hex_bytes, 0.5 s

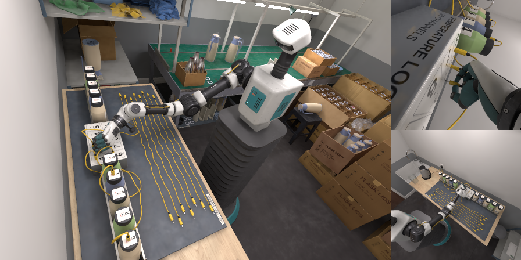R -306 740 569, -84 39 -37, 39 -4 -92, 0, tips 17 35 106, 19 56 108, 7 45 63, -10 43 56, -22 41 51. Base. Camera 870, 15 68 71, 98 -21 0

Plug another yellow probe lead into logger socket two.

8187FD80B800800800FFF80A8557C78077AF7C3800800800800800800800800800800800800
